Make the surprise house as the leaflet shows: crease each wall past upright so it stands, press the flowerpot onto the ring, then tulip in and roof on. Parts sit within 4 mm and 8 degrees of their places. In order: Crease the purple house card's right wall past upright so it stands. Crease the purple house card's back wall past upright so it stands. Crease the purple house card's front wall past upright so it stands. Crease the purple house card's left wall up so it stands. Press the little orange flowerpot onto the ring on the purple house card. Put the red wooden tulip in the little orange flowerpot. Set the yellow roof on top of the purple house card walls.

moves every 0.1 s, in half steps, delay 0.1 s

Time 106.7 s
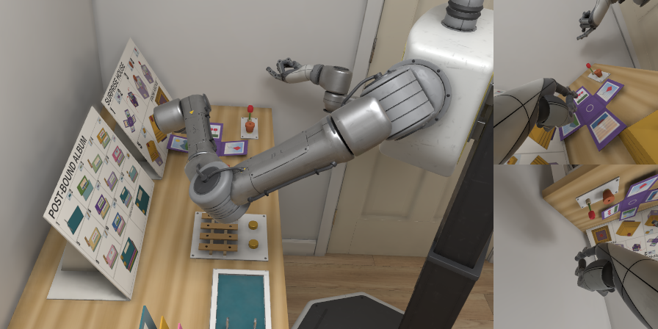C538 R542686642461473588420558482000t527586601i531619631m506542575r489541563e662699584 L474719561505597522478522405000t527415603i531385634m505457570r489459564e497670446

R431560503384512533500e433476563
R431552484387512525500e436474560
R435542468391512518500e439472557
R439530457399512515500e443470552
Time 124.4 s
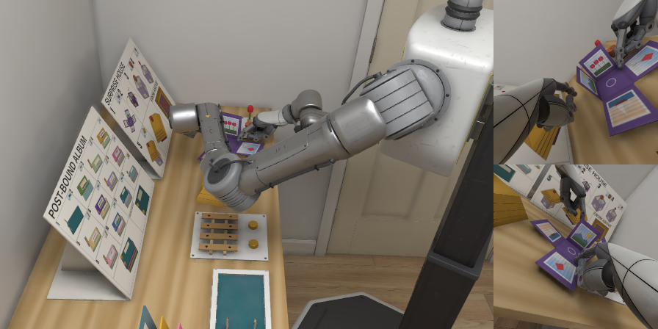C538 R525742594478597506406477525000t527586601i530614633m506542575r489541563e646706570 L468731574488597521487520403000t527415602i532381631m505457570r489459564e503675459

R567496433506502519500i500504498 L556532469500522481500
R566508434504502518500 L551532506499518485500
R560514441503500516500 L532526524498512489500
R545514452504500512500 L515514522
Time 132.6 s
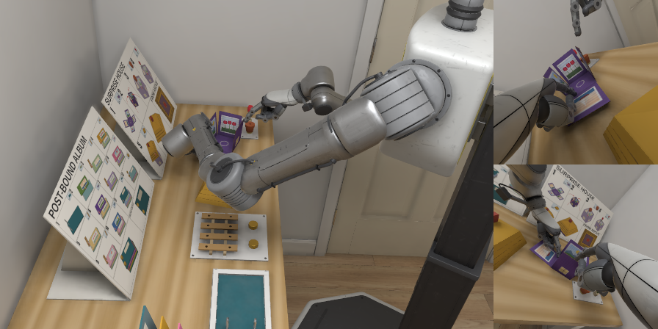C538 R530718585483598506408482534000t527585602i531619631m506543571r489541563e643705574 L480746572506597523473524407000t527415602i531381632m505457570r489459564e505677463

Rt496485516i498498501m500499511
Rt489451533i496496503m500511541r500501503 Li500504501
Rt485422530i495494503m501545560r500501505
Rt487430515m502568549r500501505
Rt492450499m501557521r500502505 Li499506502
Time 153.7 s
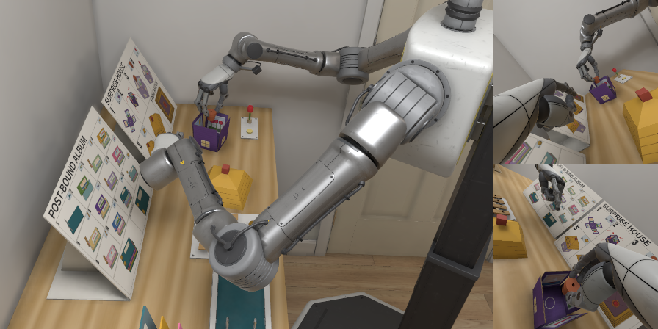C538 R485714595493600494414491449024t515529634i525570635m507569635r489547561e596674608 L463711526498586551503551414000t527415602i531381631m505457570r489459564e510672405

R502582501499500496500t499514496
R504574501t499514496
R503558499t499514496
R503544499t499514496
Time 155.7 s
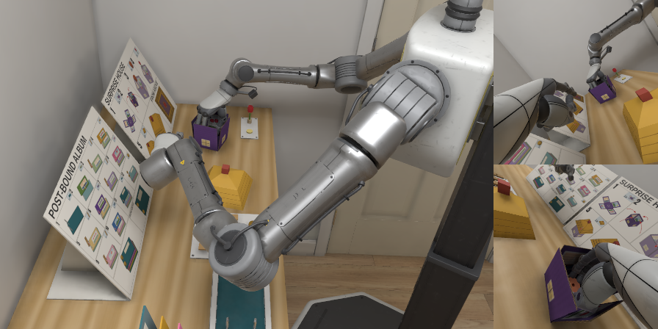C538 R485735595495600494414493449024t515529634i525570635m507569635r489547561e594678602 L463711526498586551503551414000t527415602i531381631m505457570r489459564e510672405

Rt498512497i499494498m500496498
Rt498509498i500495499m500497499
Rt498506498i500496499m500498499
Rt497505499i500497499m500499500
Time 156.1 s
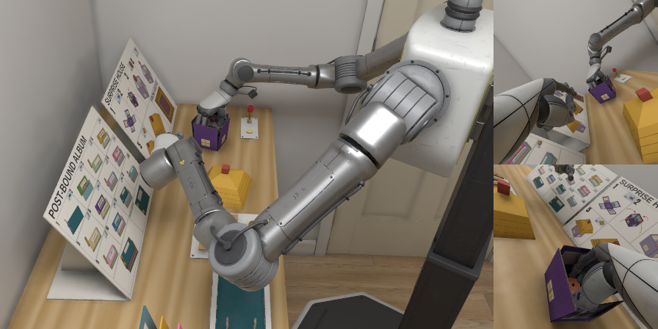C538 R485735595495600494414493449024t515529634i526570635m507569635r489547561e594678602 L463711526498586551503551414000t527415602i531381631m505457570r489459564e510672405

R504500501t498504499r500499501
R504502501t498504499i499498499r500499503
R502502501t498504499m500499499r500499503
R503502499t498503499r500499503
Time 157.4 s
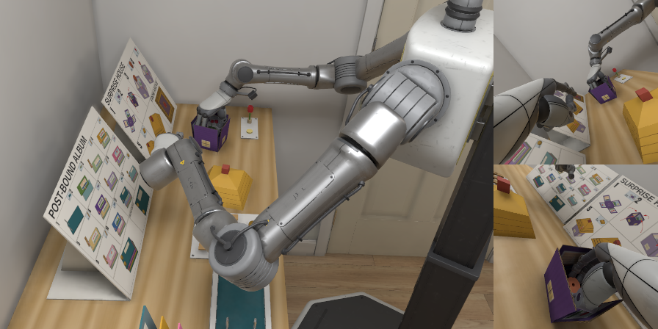C538 R485736595495600494414493449026t515528634i526570635m507570636r489544567e593678601 L463711526498586551503551414000t527415602i531381631m505457570r489459564e510672405

Rt500499500i500501500r500500499
hold
Rt500499500i500501500m500501500
Rt500499500i500501500m500502500
Rt500498500i500503500m500503500
Ri500504500m500504500r500500501
Rt500499500r500499503
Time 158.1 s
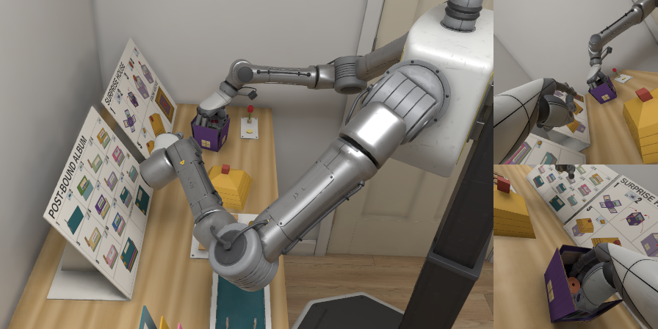C538 R485736595495600494414493449031t514525634i526573636m507573635r489544566e593678601 L463711526498586551503551414000t527415602i531381631m505457570r489459564e510672405

Rt500501500r500499504
Rm500501500
Rr500500502
hold
hold
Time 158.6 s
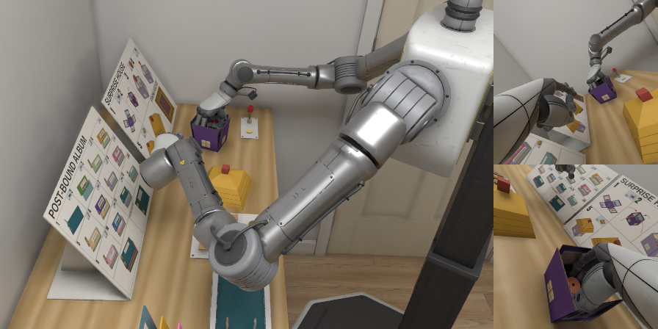C538 R485736595495600494414493449033t515526634i526576636m507575635r489543571e593678601 L463711526498586551503551414000t527415602i531381631m505457570r489459564e510672405

hold
R504494499
R504484499
R502458501
R502430501
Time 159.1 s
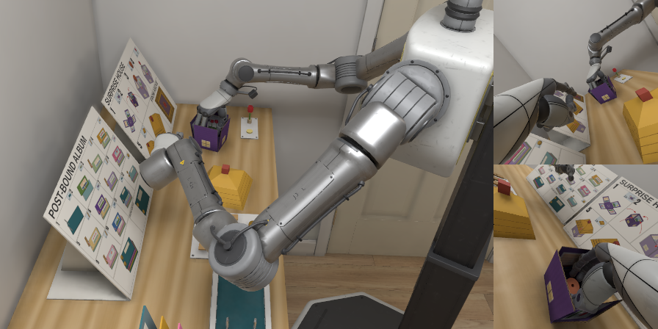C538 R485734595495600494414493449033t515526634i526576636m507575635r489544571e594678602 L463711526498586551503551414000t527415602i531381631m505457570r489459564e510672405

R507408505
R519402513
R540418536500508500500
R562446558501518498500
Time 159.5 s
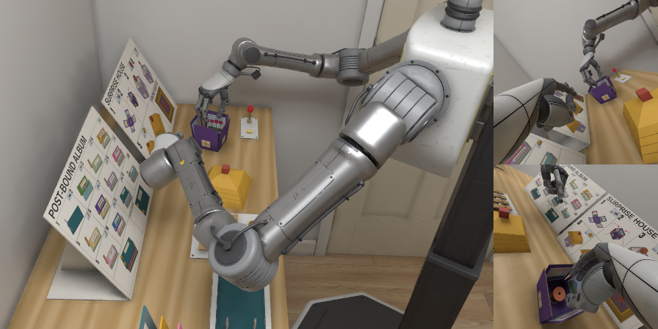C538 R487716597495600494414492450033t515526634i526576636m507575635r489544571e596675607 L463711526498586551503551414000t527415602i531381631m505457570r489459564e510672405

R578476573501526496500
R582490578501530496500
R582498578503534497500
R581502576503534497500
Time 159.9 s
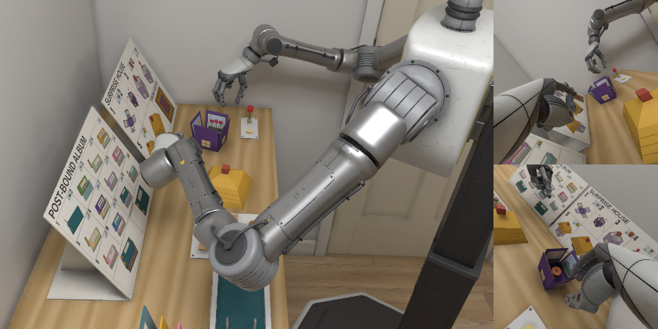C538 R502711612495600496406495467033t515526634i526576636m507575635r489544571e611675614 L463711526498586551503551414000t527415602i531381631m505457570r489459564e510672405

R575512569503532497500
R566524560503528497500e560518494
R543536539503518499500
R521538518503510499500
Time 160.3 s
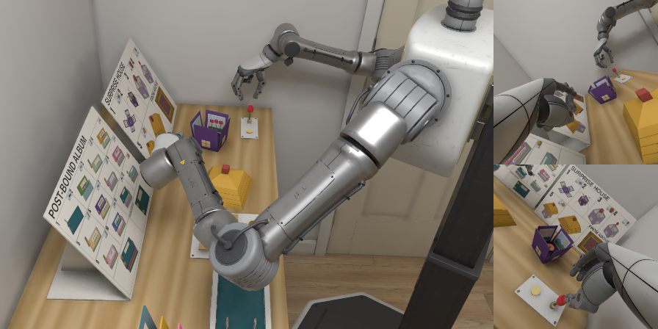C538 R516715626496600499401496488033t515526634i526576636m507575635r489544571e627678616 L463711526498586551503551414000t527415602i531381631m505457570r489459564e510672405

R507526505
hold
hold
hold
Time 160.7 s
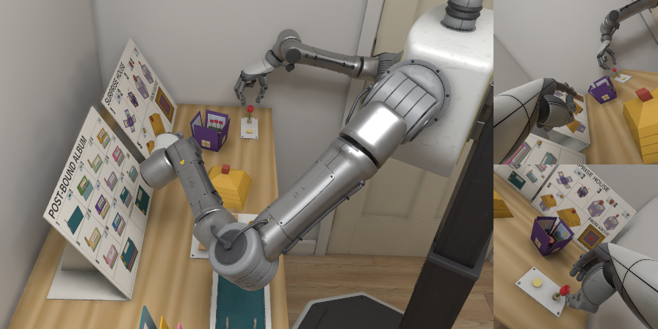C538 R518719627497600500400497491033t515526634i526576636m507575635r489544571e629680614 L463711526498586551503551414000t527415602i531381631m505457570r489459564e510672405

hold
hold
R501518498499500502500t500503500i500496500m500497500
R499536497t501504500i500494500m500495500
R501538496t501504500i500494500
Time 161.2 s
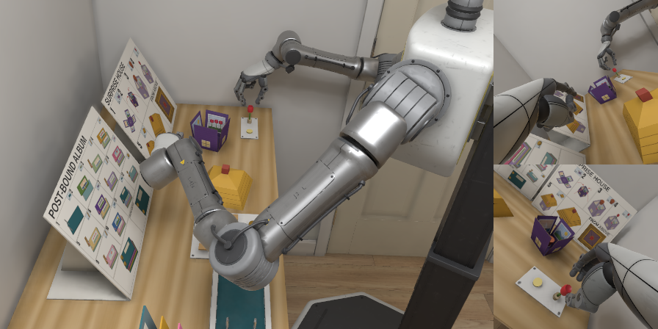C538 R518722627496600500401496491030t515527634i526574636m507574635r489544571e629681614 L463711526498586551503551414000t527415602i531381631m505457570r489459564e510672405

R503528499t501504500i500494500m500495500
R503516499i500494500m500495500
R501508498t500503500i500494500m500495500
R501502498t501503500i500494499m500495500
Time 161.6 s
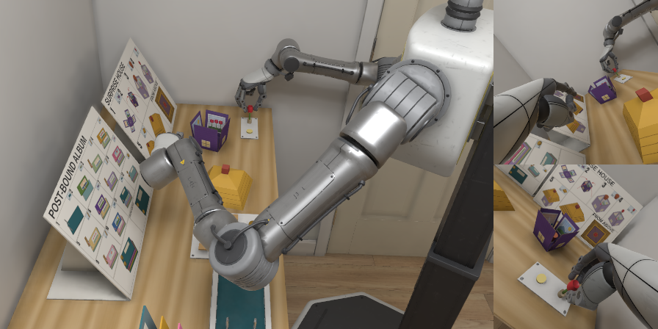C538 R518727627496600500401496491018t515532634i526566636m507567635r489544571e630683612 L463711526498586551503551414000t527415602i531381631m505457570r489459564e510672405

Rt501504500i499494499m500495500
Rt500501500i499499500m500499500
Rt500505499i499498500m500499499r500500499
R502498501t501510497i499496498m500498498r500500497
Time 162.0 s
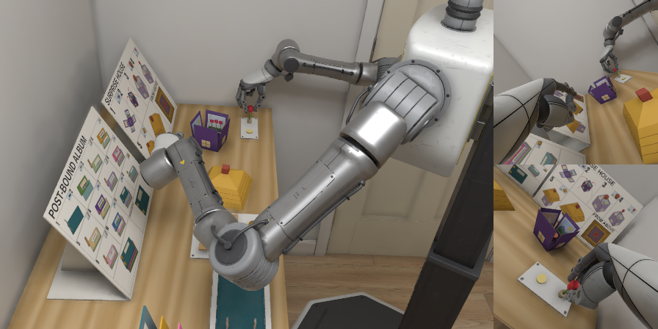C538 R517727626496600500401496491015t515532635i526563636m507564636r489544571e629683611 L463711526498586551503551414000t527415602i531381631m505457570r489459564e510672405

R502492501t501509497
R502482501t501509497i499494498m500495498r500500497
R503464499t500508498r500500497
R503446499500498500500t500508499r500500497
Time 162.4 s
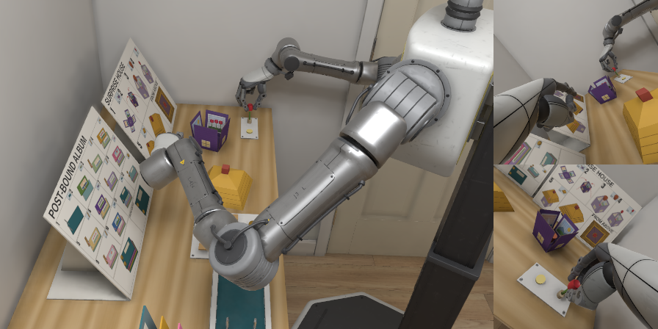C538 R517725627496600500400496491013t516534634i526562635m507564635r489544567e629682612 L463711526498586551503551414000t527415602i531381631m505457570r489459564e510672405

R501422498498494499500t500509499r500501497
R496406494498490499500t501510498i499495499m499497499r500501497
R476408477500484500500
R458426457500476500500t501510497r500501497
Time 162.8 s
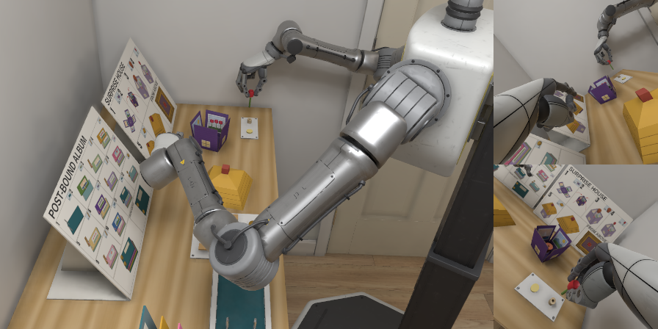C538 R517709626496600500401496486013t516533635i526562636m507564635r489545563e629677617 L463711526498586551503551414000t527415602i531381631m505457570r489459564e510672405

R438454437500472500500t500509497
R428480427498472499500t500509498r500501498
R424494422498472499500t500509498r500501499
R426496422500472500500t500509498
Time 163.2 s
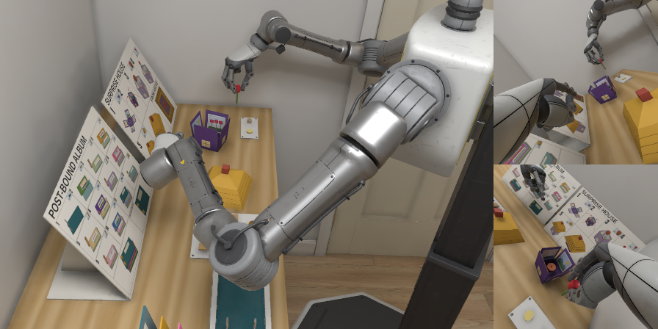C538 R503702613497600498406497467013t516534634i526562636m506564635r489546561e615672619 L463711526498586551503551414000t527415602i531381631m505457570r489459564e510672405

R429498426499474502500t500509497
R437498433499476502500t500509497
R449502446499484502500t500509498
R465504462499492502500t500509498
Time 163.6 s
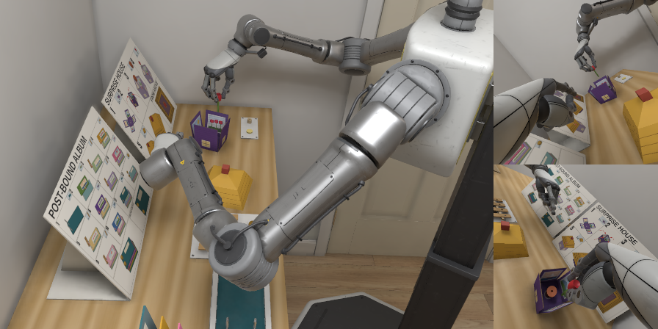C538 R489702598497600498413497450013t516534634i526562636m506564635r489546560e598669614 L463711526498586551503551414000t527415602i531381631m505457570r489459564e510672405

R484504479t500509498
Rt500509498
R502498501t500509498
Rt500509497
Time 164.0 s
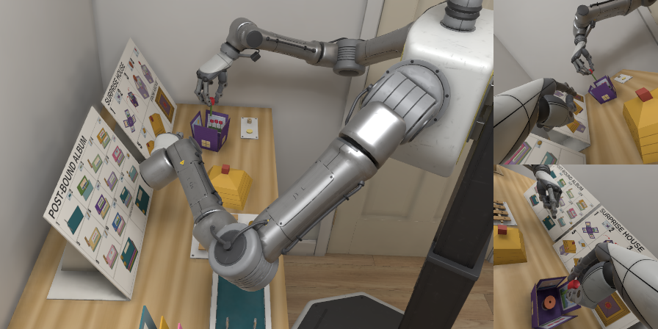C538 R485703595497600498414496449013t516534634i526562636m506564635r489546560e593668611 L463711526498586551503551414000t527415602i531381631m505457570r489459564e510672405

R502502501t499509497
R503522499t499509497
R503546499t499509498
R503560499t499509498
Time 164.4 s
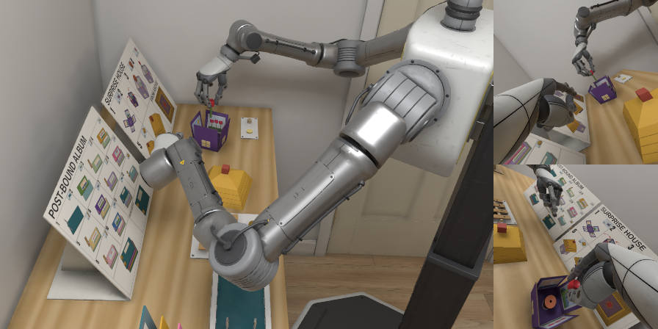C538 R485706595497600497414496449013t516534634i526562636m506564635r489546560e593669610 L463711526498586551503551414000t527415602i531381631m505457570r489459564e510672405

R502564501t499509498
R502554501t499509498
R503538499t499509498
R504518499t499509497
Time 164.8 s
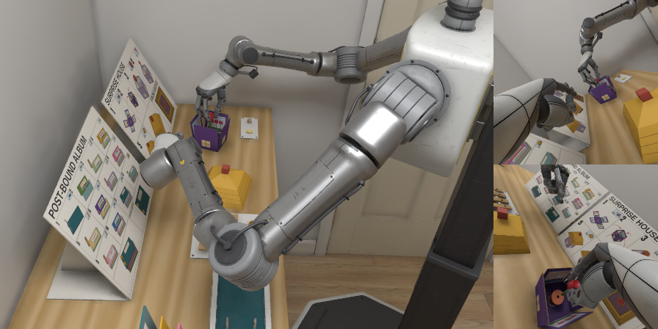C538 R485718595497600497414496449013t516534634i526562636m506564635r489546560e594673607 L463711526498586551503551414000t527415602i531381631m505457570r489459564e510672405

Rt499509497
Rt499509497
Rt499509498m501497499
Rt499509498
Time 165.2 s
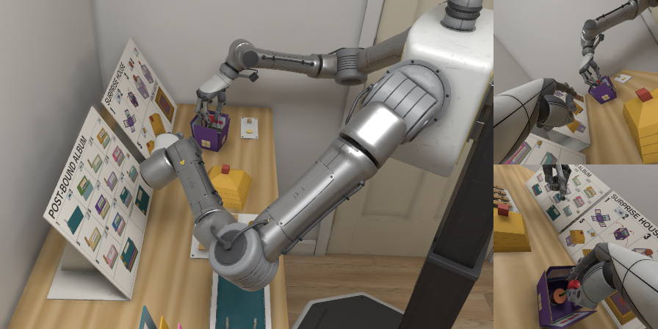C538 R485720595497600497414496449013t516534634i526562636m506564635r489546560e594674606 L463711526498586551503551414000t527415602i531381631m505457570r489459564e510672405

R503500499t499509498
R503502499t499509498
R503506499t499509498
R504506499t499509498
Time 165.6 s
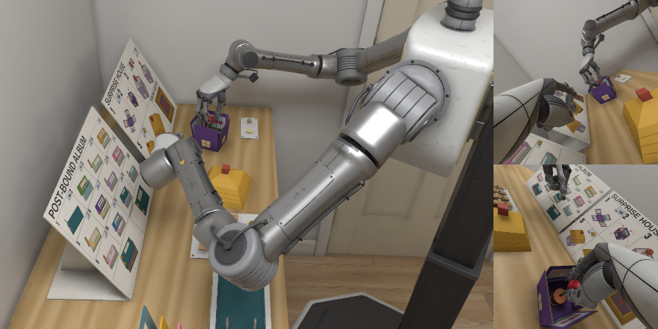C538 R485720594497600497414496449013t516534634i526562636m507564635r489546560e594674606 L463711526498586551503551414000t527415602i531381631m505457570r489459564e510672405

R504508499t499509497
R504510499t498509497
Rt498509497
Rt498509498
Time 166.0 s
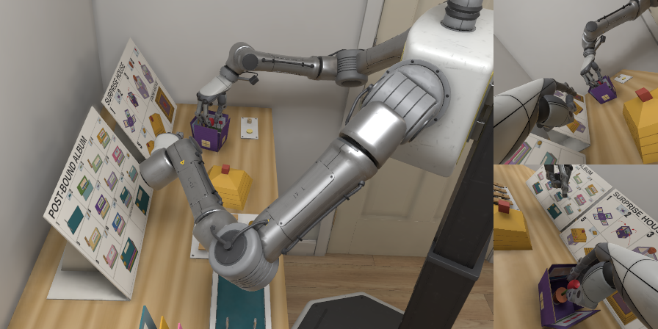C538 R485722594497600497414496449013t516534634i526562636m507564635r489546560e594675606 L463711526498586551503551414000t527415602i531381631m505457570r489459564e510672405

Rt498509498
Rt498509498
R502498501t498508498
R502504501t498506498i499496498m500498499r500500501
R502510501t498505499r500499502
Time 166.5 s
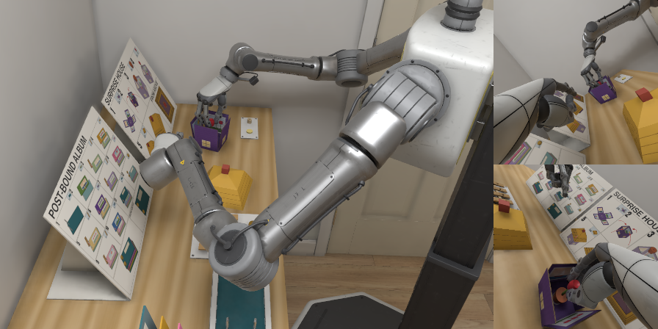C538 R485722594497600497414496449013t516533634i526562636m507564635r489546560e594675606 L463711526498586551503551414000t527415602i531381631m505457570r489459564e510672405

R503514499t498505499i499497499m500499500r500499503
R503512499t499504499r500499503
R503508499t499504499i500498500r500499503
R503504499t499504499
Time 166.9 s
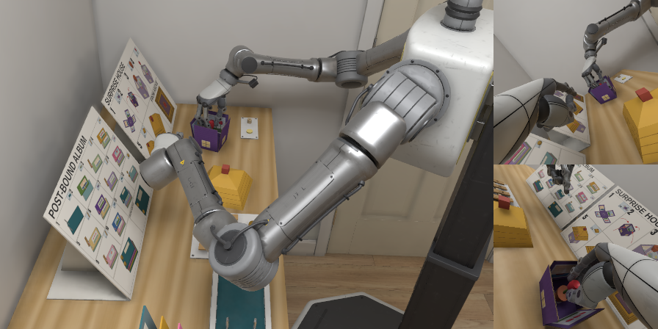C538 R485725594497600497414496449014t516533635i526562636m507565636r489545563e594676605 L463711526498586551503551414000t527415602i531381631m505457570r489459564e510672405

R503504499t499504499r500499502
Rt499504499
R504500501t499503499
Rt499503499r500500501
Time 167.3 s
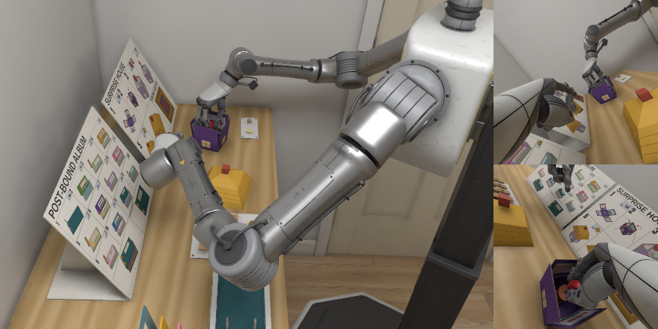C538 R485726594497600497414496449014t516533634i526562636m507565636r489544566e594676604 L463711526498586551503551414000t527415602i531381631m505457570r489459564e510672405

Rt499503499i499498499
Rt499503499r500500501
Rt499503499
Rt500501500i500499500m500499500
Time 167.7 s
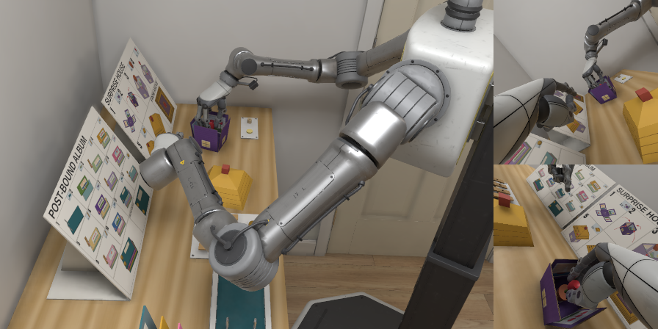C538 R485726594497600497414496449015t516532634i526562636m507565636r489544567e594676605 L463711526498586551503551414000t527415602i531381631m505457570r489459564e510672405

Rt500500501i501500500m500501500r500500499
Rt500499500i500501500
Ri500502500m500502500
Rt500499499
Rt500497500i500503500m500503500
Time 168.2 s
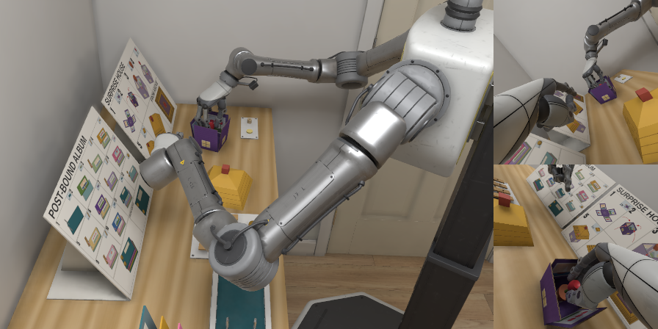C538 R485726594497600497414496449018t515531634i526564636m507566636r489544566e594676604 L463711526498586551503551414000t527415602i531381631m505457570r489459564e510672405

Rt499494500i500508500m500507500r500500502
Rt499492500i499513500m500509500r500500503
Rt499493500m500509500r500500504
Rt499497500
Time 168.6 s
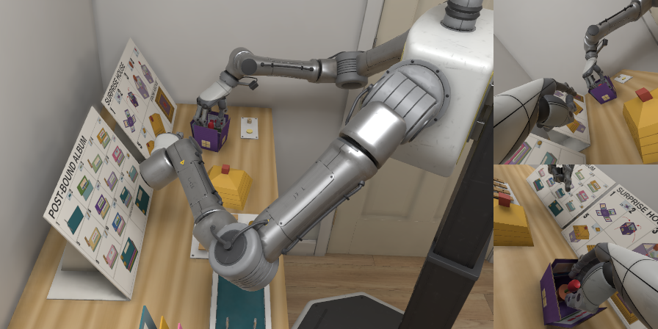C538 R485726594497600497414496449034t514524634i526574636m507574636r489544569e594676604 L463711526498586551503551414000t527415602i531381631m505457570r489459564e510672405

hold
Rt500501500
Rr500500501
Rt500501500
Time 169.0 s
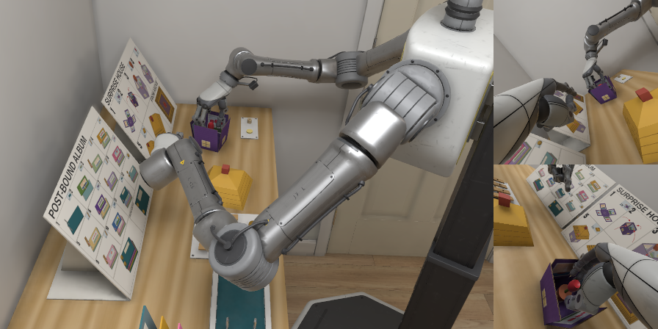C538 R485726594497600497414496449039t514523634i525577636m507578636r489544571e594676604 L463711526498586551503551414000t527415602i531381631m505457570r489459564e510672405

hold
hold
hold
R503496499
R502488501
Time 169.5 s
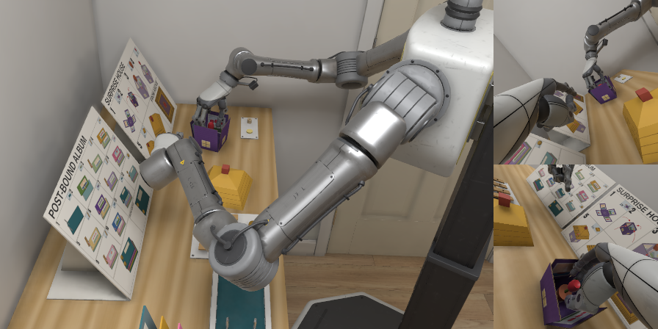C538 R485726594497600497414496449038t514523634i525577636m507578636r489544571e594676604 L463711526498586551503551414000t527415602i531381631m505457570r489459564e510672405

R502478501
R503456499
R505436493
R509428469
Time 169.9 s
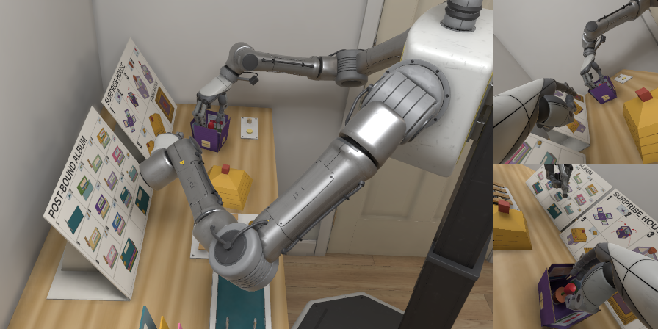C538 R485720594496600498414496449038t514523634i525577636m507578636r489544571e594675606 L463711526498586551503551414000t527415602i531381631m505457570r489459564e510672405

R517438440
R522464421497510501500e508528477
R522486416495520502500e516546461
R521498418494528504500e521556448
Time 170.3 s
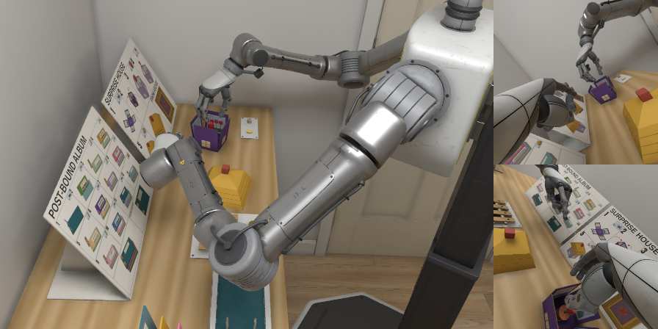C538 R488710582496600497412495453038t514523634i525577636m507578636r489544571e596676606 L463711526498586551503551414000t527415602i531381631m505457570r489459564e510672405

R522500421494534504500
R524500421494536506500
R522500421495536507500
R521500423495536507500
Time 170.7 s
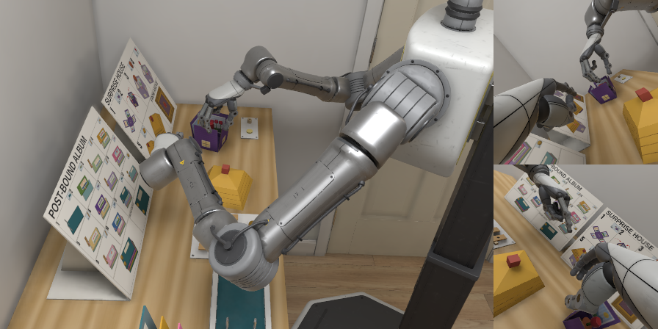C538 R492710565491599494404490476038t514523634i525577636m507578636r489544571e601688594 L463711526498586551503551414000t527415602i531381631m505457570r489459564e510672405

R522500421495536507500
R522502421494536506500e514536433
R521502423494536506500e507520456
R523504425495536507500e503512469
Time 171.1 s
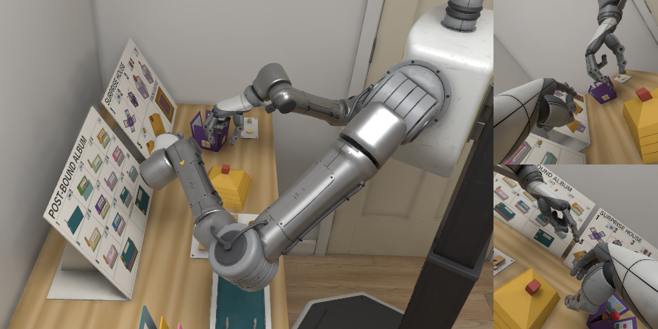C538 R495710549485599493401485502038t514523634i525577636m507578636r489544571e605698578 L463711525498586551503551414000t527415602i531381631m505457570r489459564e510672405

R522506427495534507500e497508471
R516516444497522503500e495502490
R510524465497510501500e495494509
R507518486e495494513
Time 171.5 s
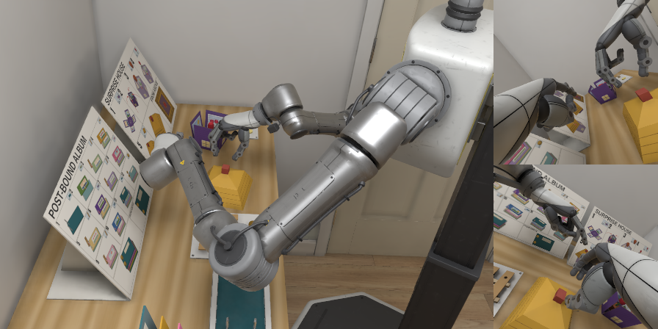C538 R498712536480598494404481522038t514523634i525577636m507578636r489544571e606700572 L463711525498586551503551414000t527415602i531381631m505457570r489459564e510672405

hold
R502500501500500500500
hold
hold
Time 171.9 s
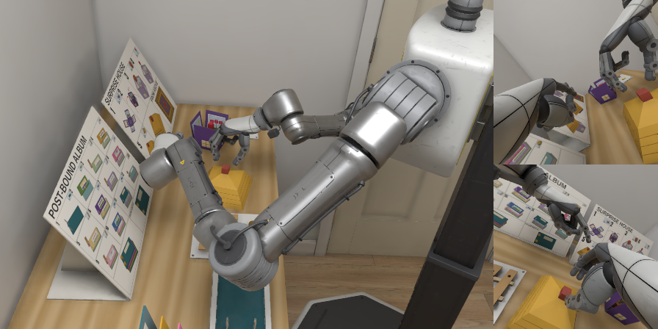C538 R499714535480598494405481523038t514523634i525577636m507578636r489544571e606699574 L463711526498586551503551414000t527415602i531381631m505457570r489459564e510672405

R502514501t500502500i500496500m500497500e498494516
R502530501t501505500i500493500m500494500e498488529
R502534501t501505500i500493500m500494500e503492522
R504528501t501505500i500493499m500494499e506500508
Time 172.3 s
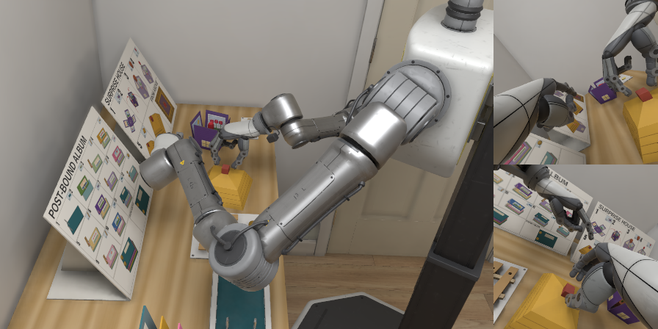C538 R499718535480598494404481523030t515527634i525572636m507574636r489544571e605698577 L463711525498586551503551414000t527415602i531381631m505457570r489459564e510672405

R504518499t501504500i500493499m500494499
R503510499t501504500i500494500m500494500
R502502501499500502500t501504500i500495500m500495500
R502500501t500499500i500501500m500495500
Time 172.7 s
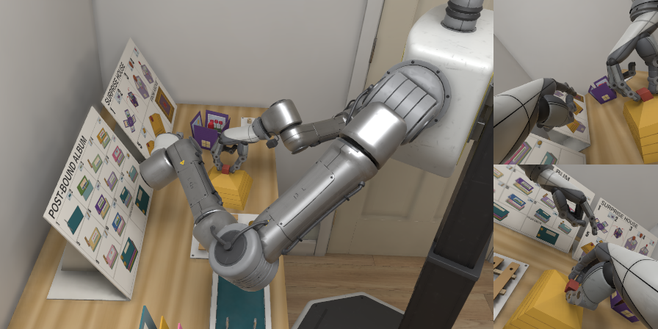C538 R499722535480598494404481523019t515531634i526565636m507567635r489544571e606699577 L463711525498586551503551414000t527415602i531381631m505457570r489459564e510672405

Rt500499500m500494500
Rt501505499i500496499m499499499
Rt501512497i499493498m499498498r500500498
Rt502517496i499491498m499496497r500500497
